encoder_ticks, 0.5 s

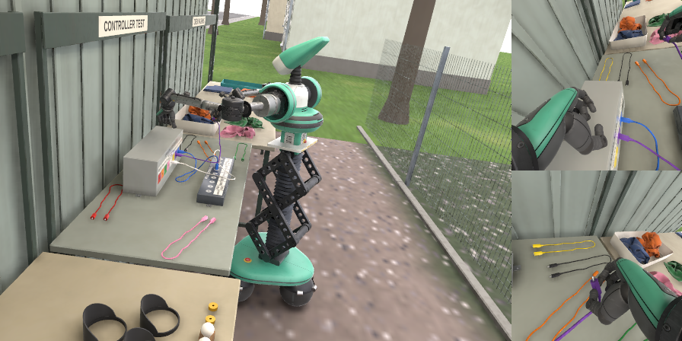R joints 82 25 -88 113 40 -90 114, 464 32 1006, 10 26 -96, 93 -37 0, 2, tips 23 34 106, 18 57 107, 7 45 63, -10 43 56, -22 42 51. L joints 88 81 -87 82 123 -65 -31, 484 413 1040, -16 -26 -95, -87 50 1, 14, tips 17 -26 106, 17 -68 108, 6 -43 74, -10 -41 66, -21 -39 60. Torso joints 316. Base. Camera -731 2049 1646, 38 -85 -36, -88 -45 13
2982,2337,1048,3336,2501,1019,3346,2,23,34,106,18,57,107,7,45,63,-10,43,56,-22,42,51,3054,2966,1059,2978,3450,1313,1692,14,17,-26,106,17,-68,108,6,-43,74,-10,-41,66,-21,-39,60,316,0,0,2048

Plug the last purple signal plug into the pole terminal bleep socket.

2757,2298,1258,3335,2340,918,3183,0,19,57,89,23,35,90,7,45,63,-10,43,56,-22,42,51,3053,2965,1058,2979,3450,1314,1692,15,17,-26,106,17,-68,108,6,-43,74,-10,-41,66,-21,-39,60,317,0,0,2048
